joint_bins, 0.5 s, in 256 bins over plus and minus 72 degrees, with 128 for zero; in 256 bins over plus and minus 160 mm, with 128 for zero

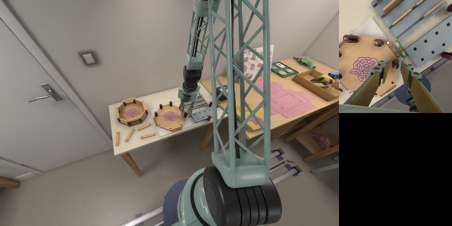R joints 15 41 133 0 7 29, 567 -148 73, 0 0 -100, -71 -71 0, 36. Torso joints 163. Camera 52 182 806, 59 -23 -78, -36 -93 0

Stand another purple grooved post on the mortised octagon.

142 118 130 129 136 89 60 128
